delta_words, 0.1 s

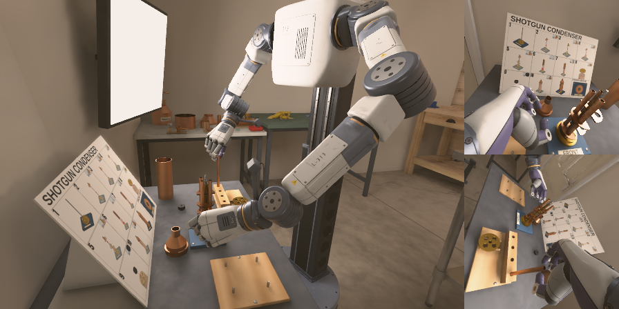R -49 317 894, -26 97 4, -35 -5 -93, 11, tips 17 29 107, 17 65 108, 7 43 74, -10 40 66, -21 39 60. L -55 368 553, -30 64 70, 92 0 39, 11, tips 18 -28 107, 18 -66 108, 6 -43 74, -10 -40 66, -21 -39 59. Base. Camera 464, 1 31 95, 100 -3 0

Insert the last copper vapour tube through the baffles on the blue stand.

R right 0 close 7t500505500i501495500m500500499r500500500l500500500 L right 0 open 1t500500500i500500500m500500500r500500500l500500499 B500500500
